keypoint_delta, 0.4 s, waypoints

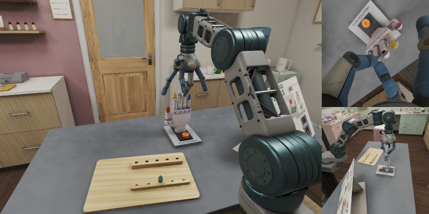R 106 234 705, 0 100 0, -27 0 96, 0, tips 0 -7 157, 97 0 156, 0 9 157, -98 0 156. Base. Camera 1322, 0 41 91, 100 0 0

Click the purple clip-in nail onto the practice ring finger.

R500509501500500500500500500t500513492i501500499m500481488r500500500 B500500500
